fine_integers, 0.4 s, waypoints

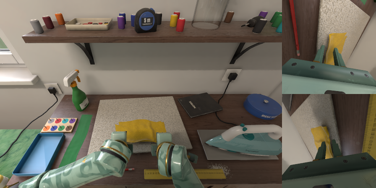R 410 -78 854, 61 3 -79, -79 -2 -61, 21. L 402 75 867, 57 2 -82, 82 3 57, 30. Base. Head 0 42. Camera 155 0 1365, 74 0 -67, 0 -100 0
41026,-7799,85355,-18680,18091,-6076,2112,40203,7456,86667,18466,19079,6063,2979,0,0,0,9,7348

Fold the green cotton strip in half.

40370,-8284,87511,-19195,18549,-5524,2911,40497,11136,89166,19579,20046,4556,3281,-10,0,0,-14,7349
